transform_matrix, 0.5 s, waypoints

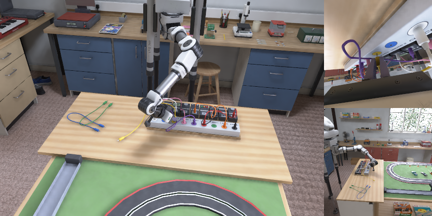R 719 82 78, -56 50 -66, -66 -75 0, 11. Base. Camera 1761 161 890, -80 -11 -58, -15 99 2
matrix: 0.493 -0.661 -0.565 0.719 -0.439 -0.750 0.495 0.082 -0.751 0.003 -0.660 0.078; gripper: 0.011
base: 0.000 0.000 0.000

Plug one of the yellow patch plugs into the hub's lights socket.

matrix: 0.492 -0.662 -0.565 0.719 -0.437 -0.749 0.498 0.081 -0.753 0.002 -0.658 0.068; gripper: 0.000
